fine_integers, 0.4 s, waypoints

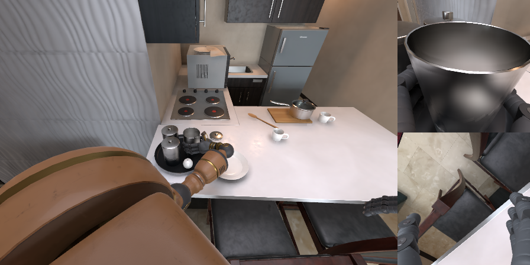R 700 -236 1114, 0 0 -100, 0 100 0, 126, tips 0 -75 145, 23 74 147, 0 74 147, -23 74 147. L 550 580 1023, -17 95 -26, 98 18 -1, 85, tips 0 52 145, 23 -48 147, 0 -51 147, -23 -52 147. Camera 112 63 1643, 54 56 -63, 72 -70 0
69993,-23608,111383,-2,-31398,22,12610,0,-7529,14510,2303,7362,14675,0,7362,14675,-2303,7362,14675,55044,58025,102304,-12492,-14894,-9526,8502,0,5175,14518,2303,-4811,14673,0,-5097,14675,-2303,-5175,14663

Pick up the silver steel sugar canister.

69909,-23710,111434,-6,-31412,9,12610,0,-7528,14510,2303,7361,14675,0,7361,14675,-2303,7361,14675,58412,53774,106850,-11689,-16063,-11134,7002,0,2187,14239,2303,-2943,14574,0,-2904,14575,-2303,-2982,14561
